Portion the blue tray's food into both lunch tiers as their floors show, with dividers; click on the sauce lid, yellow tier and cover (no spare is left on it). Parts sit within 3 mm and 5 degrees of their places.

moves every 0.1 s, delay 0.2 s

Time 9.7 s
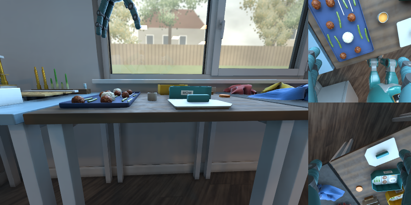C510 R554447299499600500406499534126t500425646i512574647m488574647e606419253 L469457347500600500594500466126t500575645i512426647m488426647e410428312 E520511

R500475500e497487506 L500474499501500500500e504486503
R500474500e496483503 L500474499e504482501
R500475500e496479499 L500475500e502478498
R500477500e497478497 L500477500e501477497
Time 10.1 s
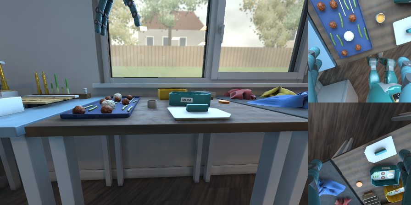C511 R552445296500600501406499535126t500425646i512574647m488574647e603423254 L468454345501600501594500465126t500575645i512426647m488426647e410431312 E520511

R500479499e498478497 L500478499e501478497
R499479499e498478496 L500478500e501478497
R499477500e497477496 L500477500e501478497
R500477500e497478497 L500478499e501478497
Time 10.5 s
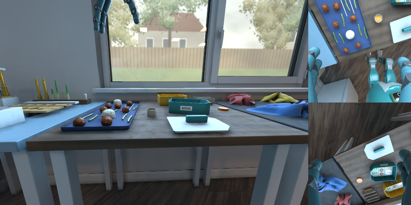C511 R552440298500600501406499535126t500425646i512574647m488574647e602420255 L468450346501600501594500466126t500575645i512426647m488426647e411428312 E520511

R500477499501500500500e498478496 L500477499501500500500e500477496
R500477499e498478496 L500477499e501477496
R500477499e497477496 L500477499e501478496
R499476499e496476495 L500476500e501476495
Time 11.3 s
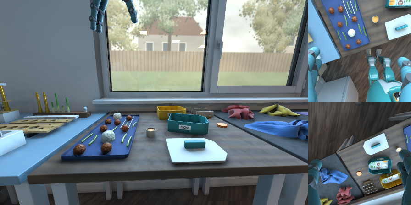C510 R551445291500600502406499535126t500425646i512574647m488574647e598424245 L467454340501600502594500465126t500575645i512426647m488426647e412432303 E520511

R500482500e494480493 L500482501e504481494
R500484501e493482492 L501485502e506483493
R501490503e492484491 L501491502e506486493
R501497504499500500500e494490494 L501498503499500500500e505492495
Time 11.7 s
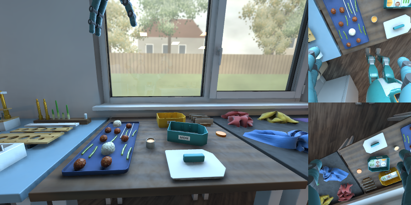C511 R550449289500600502406499535126t500425646i512574647m488574647e595428240 L466459337501600502594500466126t500575645i512426647m488426647e412436298 E520511

R501504504 L501504503498500500500
R502507503498500500500 L501507503
hold
R499494498
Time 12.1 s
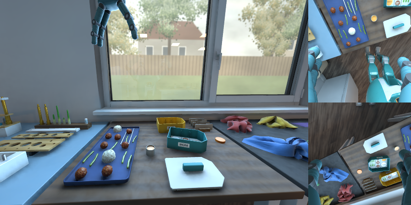C510 R553458292499600500406500535126t500425646i512574647m488574647e595433240 L469468340500600499594500465126t500575645i512426647m488426647e417441298 E520511

L499497497
E500504
E500524
E500553
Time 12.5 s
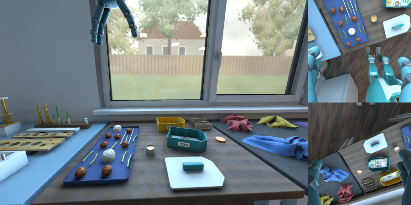C510 R553456292500600500406500535126t500425646i512574647m488574647e595432240 L469466340500600500594500465126t500575645i512426647m488426647e417440298 E520511

E500580
E500589
E500574
E500545
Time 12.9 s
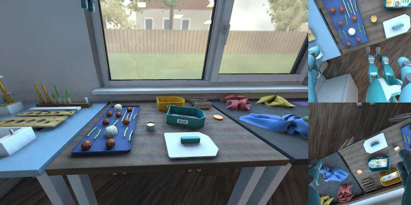C521 R552450290500600500406500535126t500425646i512574647m488574647e594426238 L469460339500600500594500465126t500575645i512426647m488426647e416434297 E520524

hold
hold
hold
hold
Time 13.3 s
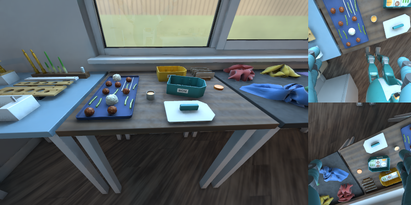C535 R554444296500600500406500535126t500425646i512574647m488574647e596420244 L470454344500600500594500466126t500575645i512426647m488426647e418428302 E520535

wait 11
Rt500506500i500494500m500494500 L498502487e488495493
Rt500512500i500488500m500488500 L495504472e477489486
L492505457e468485478
Rt500510499i500490499m500490499 L492508447500500500500e466488476
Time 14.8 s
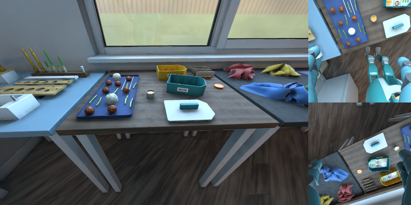C535 R554444296500600500406500535126t500426646i512573647m488573647e596420244 L470454342500600500594500466126t500575645i512426647m488426647e416427301 E520536

Rt500507500i500489500m500489500 L492509443
Rt500506500i500489500m500489500 L491510443
Rt500505500i500488500m500488500 L491510444
Rt500506500i500489499m500489499 L492508447
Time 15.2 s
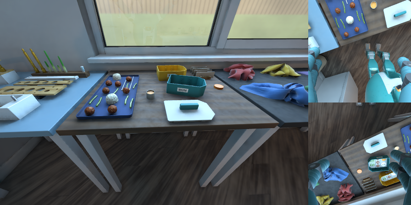C535 R554444296500600500406500535101t500440646i512558647m488558647e596420244 L467457321500600501594500465126t500575645i512426647m488426647e402423292 E520536

Rt500507500i500488494m500488494 L494506458
Rt500508500i500488489m500488489 L496504471
Rt500509499i500487485m500487485 L498502486
Rt500509496i500489489m500489489
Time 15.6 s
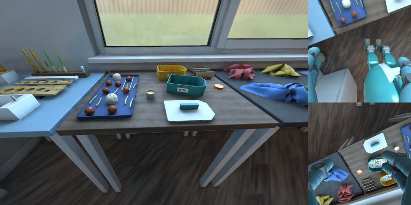C535 R554444296500600500406500535080t500447646i512544645m488544645e596420244 L463461299500600501594500466126t500575645i512426647m488426647e393424285 E520536

Rt500509492i500497494m500497494
Rt500509489i500497498m500497498
Rt500512487i500498499m500498499
Rt500510492i500499500m500499500
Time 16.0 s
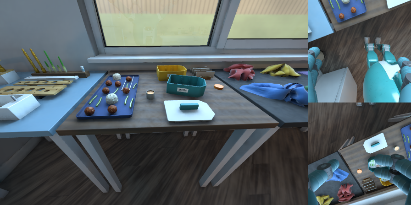C535 R554444296500600500406500535055t500458642i512530631m488530631e596420244 L463461295500600500594500466126t500575645i512426647m488426647e392424284 E520536

Rt500512498i500492497m500492497 B500500502
Rt500497502i500499500m500499500 B502500507
Rt500498498 B505499516
Rt500500497i500502501m500502501 L500500500 B508498526
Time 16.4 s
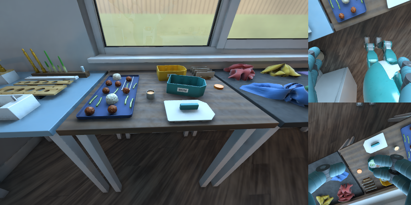C535 R554444296500600500406500535040t500471631i512528630m488528630e596420244 L463461295500600500594500466126t500575645i512426647m488426647e392424284 E520536

Rt500502498 B510498535
Rt500502499 B513497543
B515497551
B517497558
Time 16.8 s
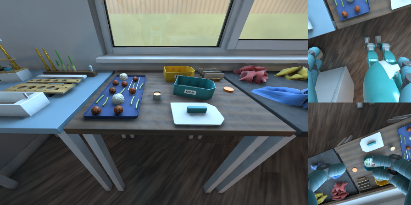C536 R551445295500600500406500534039t500471630i512527630m488527630e592421243 L459462293500600500594500466126t500575645i512426647m488426647e388425281 E520536

B519497564
B520497569
B522496574
B523496577
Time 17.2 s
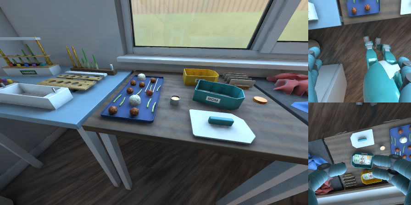C535 R547448299500600500406500533039t500471629i512527630m488527630e589424248 L455465296500600500595500467126t500575645i512426647m488426647e384428284 E520536

B523496580
B523497581
B524497581
B524496580
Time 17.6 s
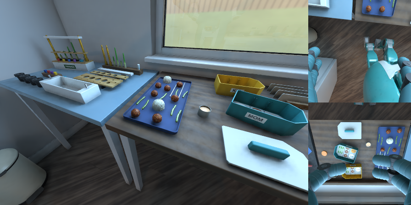C536 R550446297500600500405500531039t500471629i512527630m488527630e593421247 L459463293500600500595500469126t500575645i512426647m488426647e388426279 E520536

B523496579
B522496576
B521497572
B520497566
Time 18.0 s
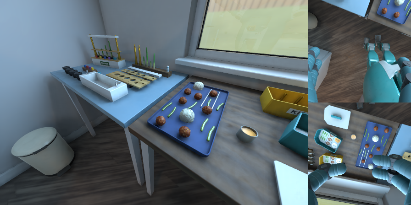C536 R551443298500600500405500532039t500471629i512527630m488527630e595418247 L460460294500600500595500469126t500575645i512426647m488426647e389423281 E520536

B518497561
B516497555
B514497548
B511498539
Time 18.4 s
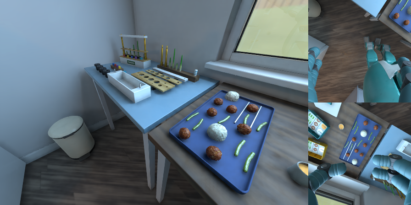C536 R551444297500600500406500533039t500471629i512527630m488527630e594420245 L460462294501600500594500467126t500575645i512426647m488426647e389424282 E520536

B509498531
B507499522
B504499513
hold
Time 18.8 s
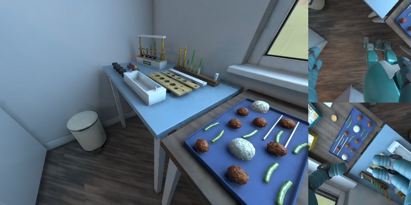C536 R552444293500600500406500533039t500471629i512527630m488527630e594420242 L460461291501600500594500467126t500575645i512426647m488426647e389424279 E520536

hold
B500500500
E490500
E467500
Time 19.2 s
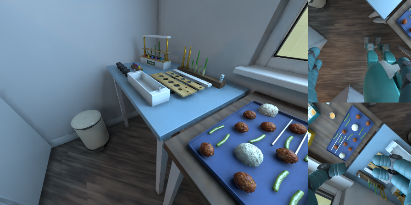C536 R553444292500600500406500534039t500471629i512527630m488527630e595420241 L461461291500600500594500466126t500575645i512426647m488426647e390424279 E520536

E435500
E402500
E375500
E359500
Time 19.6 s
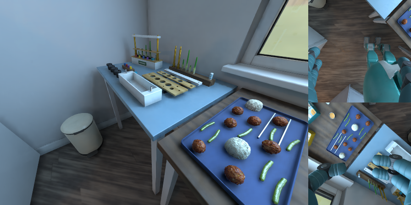C536 R548444296500600500404500527039t500471629i512527630m488527630e593420248 L456461288500600500596500473126t500575645i512426647m488426647e387424271 E514536

E354500
E362500
E381500
E411500
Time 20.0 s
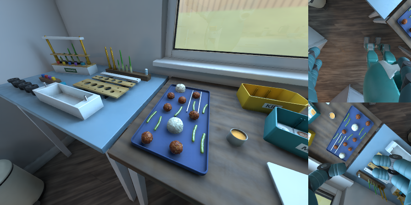C535 R508446312500600500403500476039t500471629i512527630m488527630e571422293 L432463260500600500597500524126t500575645i512426647m488426647e379426212 E481536

E447500
hold
hold
hold
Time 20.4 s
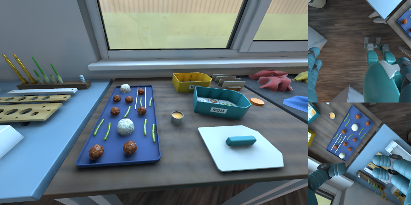C535 R465444307500600500426500433039t500471629i512527630m488527630e530420320 L424461225500600500574500567126t500575645i512426647m488426647e400424158 E456536

hold
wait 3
R499503501
R497511503
R494521505500499499500
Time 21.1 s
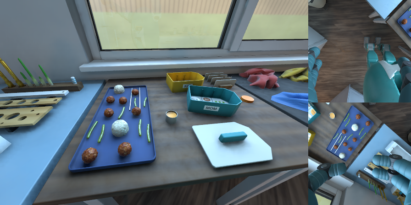C535 R461444305500600500430500429039t500471629i512527630m488527630e525420322 L424461221500600500570500571126t500575645i512426647m488426647e404424152 E454536

R492532508e495520510
R490542509500499499500e494529513
R490551510500498499500e495534514
R491557508500497500500e497538514
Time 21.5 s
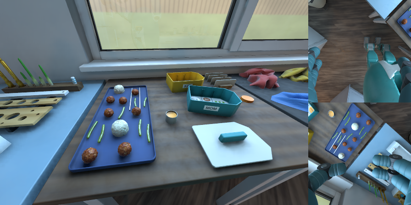C535 R458453307501600500430500428039t500471629i512527630m488527630e524425324 L424461221500600500570500571126t500575645i512426647m488426647e404424152 E454536

R493564506499496500500e499544515
R496567504498496501500e501547514
R498567501498496501500e504548513
R500565496498496502500e506548510
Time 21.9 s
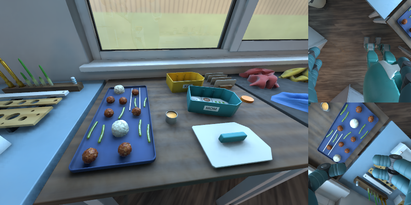C535 R455478311501600499433500426039t500471629i512527630m488527630e522442330 L424462221500600500570500571126t500575645i512426647m488426647e404424152 E454536

R503561493497496503500e508547508
R505554491497496504500e511543505
R506549490497496503500e512540503
R506540489497497503500e511534501
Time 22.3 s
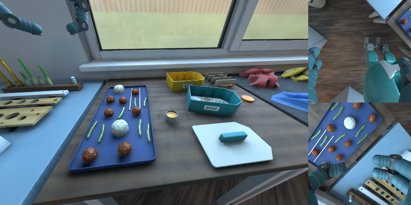C535 R455506309499600496438496422039t500471629i512527630m488527630e525462335 L424461221500600501570500571126t500575645i512426647m488426647e404424152 E454536

R505532490497498503500e510527500
R504523492498498502500e508520499
R503514494498499502500e505513499
R502507497
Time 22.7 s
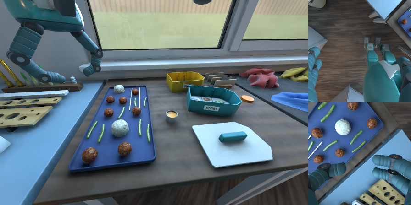C535 R457524305494599491441490420039t500471629i512527630m488527630e529477336 L424461221500600500570500571126t500575645i512426647m488426647e404424152 E454536

R501502500500500500500
hold
hold
R500502500
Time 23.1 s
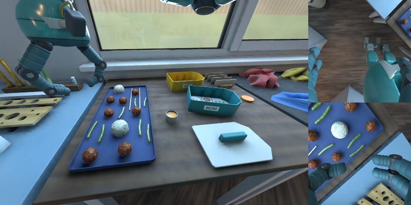C535 R458528304493599490442488419039t500471629i512527630m488527630e531481335 L424461221500600500570500571126t500575645i512426647m488426647e404424152 E454536

R500512500
R500524499
R500535499
R499540500
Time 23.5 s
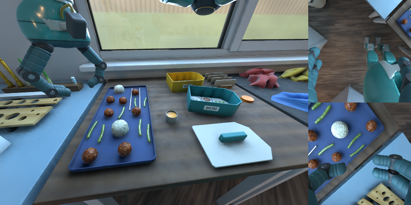C535 R458530304493599490442488419039t500471629i512527630m488527630e531482335 L424461221500600500570500571126t500575645i512426647m488426647e404424152 E454536

R500535501
R500523500
R500512500
hold
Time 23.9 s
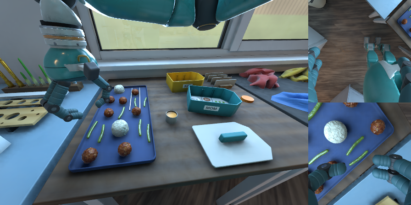C535 R458545304493599490442488419039t500471629i512527630m488527630e532490334 L424461221500600500570500571126t500575645i512426647m488426647e404424152 E454536

hold
hold
R506500501501509499500
R513500503502519498500
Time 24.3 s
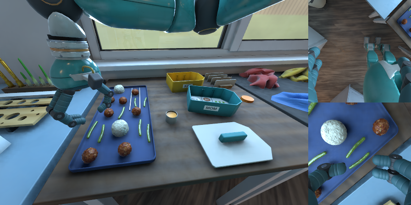C535 R458548304493599490442488419039t500471629i512527630m488527630e532491333 L424461221500600500570500571126t500575645i512426647m488426647e404424152 E454536

R521499505503530497500
R526499507503540496500
R530500508503546494500
R531500508502548493500
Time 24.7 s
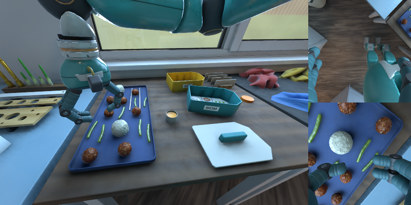C535 R464548305494600496418493443039t500471629i512527630m488527630e536492334 L424461221500600500570500571126t500575645i512426647m488426647e404424152 E454536

R531499509501550492500
R531500509500550492500
R529500508499546493500
R526500508498541494500
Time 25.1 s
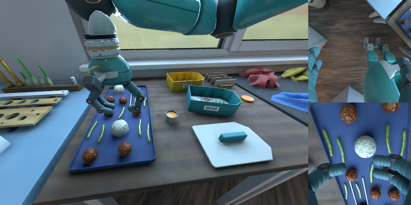C535 R478548309503600499401504512039t500471629i512527630m488527630e545493335 L424461221500600500570500571126t500575645i512426647m488426647e404424152 E454536

R520500506498531496500
R512500503499520497500
R505500502500510499500
hold
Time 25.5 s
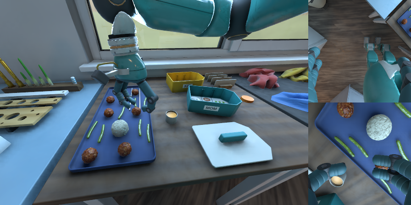C535 R488548312509599493421511561039t500471629i512527630m488527630e554494335 L424461221500600500570500571126t500575645i512426647m488426647e404424152 E454536

R500500500
hold
R499502499
R497513496
R494525494
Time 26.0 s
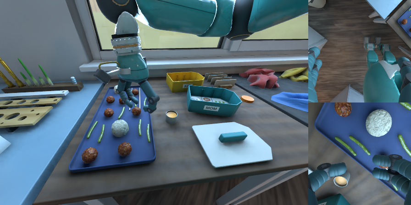C535 R489548312509599492425512565039t500471629i512527630m488527630e556495335 L424461221500600500570500571126t500575645i512426647m488426647e404424152 E454536

R494531494
R495531496500499500500
R498525498
R499517499500500500500
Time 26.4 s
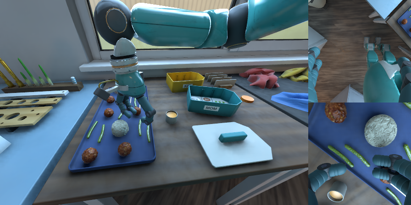C535 R487559310509599492425512565039t500471629i512527630m488527630e554499333 L424461221500600500570500571126t500575645i512426647m488426647e404424152 E454536

R501509499
hold
hold
Rt500504500i500496500m500496500
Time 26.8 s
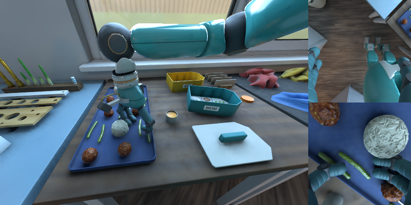C535 R487565309510599492425513564039t500471629i512527630m488527630e553503332 L424461221500600500570500571126t500575645i512426647m488426647e404424152 E454536

Rt500505500i500495500m500495500
hold
Rt500503500i500495500m500495500
Rt500502500i500495500m500495500
Rt500502500
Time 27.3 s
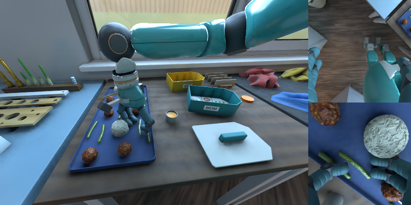C535 R487565309510599492425512564030t500476629i512523630m488523630e553503332 L424461221500600500570500571126t500575645i512426647m488426647e404424152 E454536

Rt500503500i500495500m500495500
Rt500504500i500495500m500495500
Rt500504500
Rt500504500i500495500m500495500
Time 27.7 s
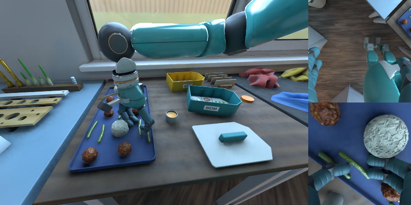C535 R487565309510599492425512564022t500478630i512517630m488517630e554503332 L424461221500600500570500571126t500575645i512426647m488426647e404424152 E454536

Rt500504500i500495500m500495500
Rt500504500
Rt500504500i500495500m500495500
Rt500504500i500495500m500495500
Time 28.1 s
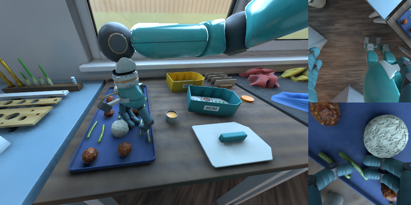C535 R487565309510599492425512564012t500483629i512512630m488512630e553503332 L424461221500600500570500571126t500575645i512426647m488426647e404424152 E454536

Rt500504500i500495500m500495500
Rt500504500i500495500m500500501
Rt500504500m500501500
Rt500504500m500502500
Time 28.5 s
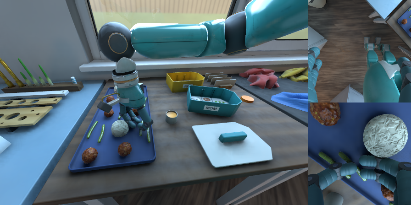C535 R487565309510599492425512564002t500488629i512507630m488507631e553503332 L424461221500600500570500571126t500575645i512426647m488426647e404424152 E454536

Rt500504500
Rt500504500
Rt500500499i500498499m500497499
R500497500t500501499i500497499m500496499
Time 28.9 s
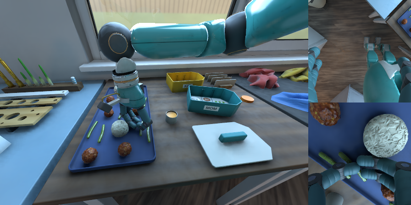C535 R487565309510599492425512564000t500492629i512504630m488509631e553503332 L424461221500600500570500571126t500575645i512426647m488426647e404424152 E454536

R500494500
R499491501t500502499
R500489501m500498499
R500486500
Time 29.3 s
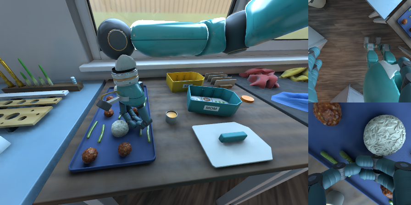C535 R487563309509599492425512564000t500493629i512503630m488505630e553503332 L424461221500600500570500571126t500575645i512426647m488426647e404424152 E454536

R500486499t500501500i500500499m500499500
R500491500m500500501
hold
Ri500499500
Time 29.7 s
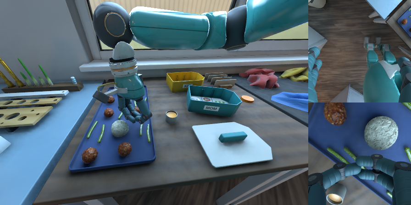C535 R487558309509599492425512564000t500493629i512503630m488505630e553500333 L424461221500600500570500571126t500575645i512426647m488426647e404424152 E454536

Ri500499500
hold
Rt500497500i500503500m500503500
Rt500492500i500509500m500508500
Rt500489501i500513500m500511500
hold
Rm500506500
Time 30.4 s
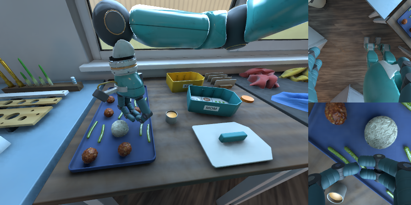C535 R487557309509599492425512564002t500489629i512508630m488509630e553500333 L424461221500600500570500571126t500575645i512426647m488426647e404424152 E454536

Rt500498500
hold
R500499500
R500496500
R500492500
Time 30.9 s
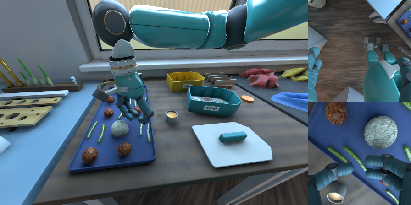C535 R487557309509599492425512564017t500482629i512516630m488517630e553500333 L424461221500600500570500571126t500575645i512426647m488426647e404424152 E454536

R500490500e499492503
R501489501t500496500i500504500m500504500
R503484504t500489501i500511500m500511500
R505481506
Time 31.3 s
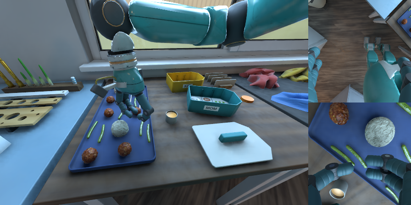C535 R487554309509599492425512564018t500482629i512517630m488517630e553498334 L424461221500600500570500571126t500575645i512426647m488426647e404424152 E454536

R504486505
Rt500497499
hold
hold
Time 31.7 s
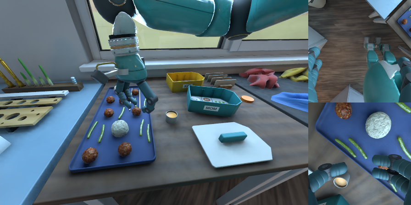C535 R488548311509599492425512564038t500472630i512527630m488527630e554494335 L424462221500600500570500571126t500575645i512426647m488426647e404424152 E454536

R500500499501491501500t500508500i500496500m500496500
R500500499501480502500t500507500i500495500m500495500
R500500499501468503500
R501500499501459504500i500495500m500495500
R501500499501454505500i500495500m500495500
